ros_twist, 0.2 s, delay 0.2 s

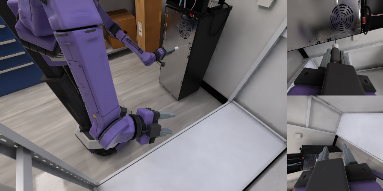R 440 -444 898, 81 31 -50, -21 -64 -74, 47. L 598 241 746, 89 46 -1, 20 -38 90, 29. Base. Camera 354 -671 1312, 2 65 -76, 100 -6 -3

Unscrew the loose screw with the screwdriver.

right_twist: {linear: {x: 0.000, y: 0.000, z: 0.000}, angular: {x: 0.00, y: 0.00, z: 0.00}}
right_gripper: {position: 0.047}
left_twist: {linear: {x: 0.002, y: 0.000, z: 0.002}, angular: {x: 1.70, y: 0.87, z: 0.01}}
left_gripper: {position: 0.020}
cmd_vel: {linear: {x: 0.000, y: 0.000}, angular: {z: 0.00}}
